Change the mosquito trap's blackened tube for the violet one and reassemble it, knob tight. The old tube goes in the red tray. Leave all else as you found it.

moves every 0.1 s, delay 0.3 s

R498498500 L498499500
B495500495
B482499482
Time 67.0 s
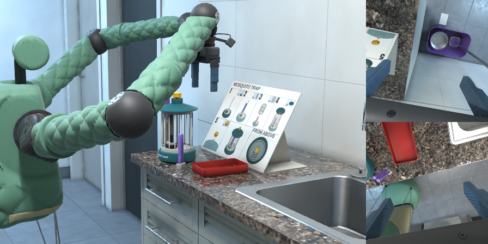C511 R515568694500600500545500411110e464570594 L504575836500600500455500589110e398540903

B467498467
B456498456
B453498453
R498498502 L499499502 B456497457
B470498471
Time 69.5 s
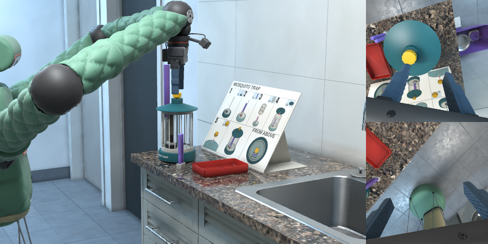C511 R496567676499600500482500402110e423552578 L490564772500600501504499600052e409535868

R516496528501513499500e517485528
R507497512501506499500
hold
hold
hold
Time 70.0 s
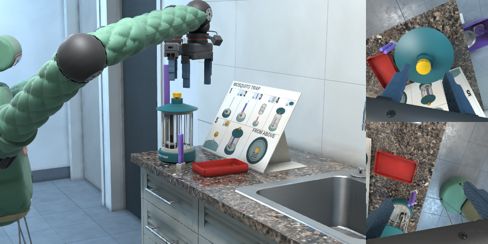C511 R510566697500600500443500418110e434536597 L489569767500600500513500599052e412536865

hold
hold
R498498502 L498499502
R497497502 L497498502
R497496502
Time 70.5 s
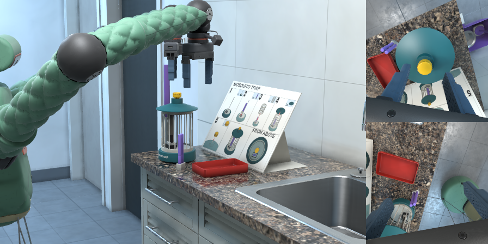C511 R510566697500600500442500418110e434535598 L489569767500600500512500599052e412536865

hold
R498498501
hold
L499499501
L504506500
L509515498
L510527497
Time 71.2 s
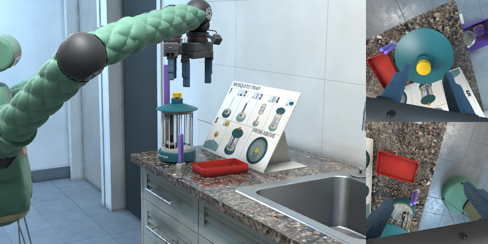C511 R509565697500600500442500418110e434535598 L489568767500600500512500599052e412536865

L507533498
L502528500e510516501
L499518501e506510500
L498507501
hold
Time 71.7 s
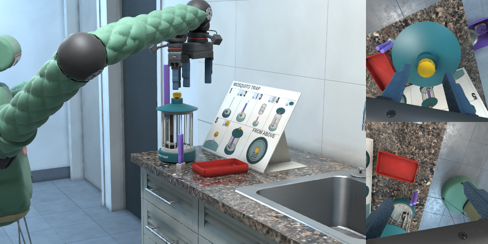C511 R510565697500600500442500418110e434535598 L493579766500600500513500599052e416541865

hold
L499499500500501500460
L499499501500501500460
L498498501500500500460
L498498501500500500460
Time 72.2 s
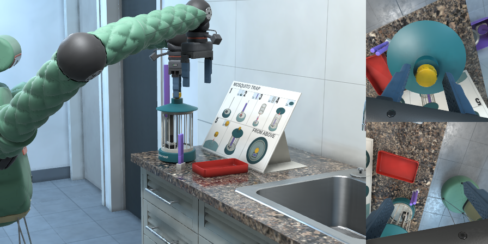C511 R509565697500600500442500418110e434535598 L493584766500600500513500599052e416543866

L498498501500500500471
hold
hold
hold
L498500501499497500500
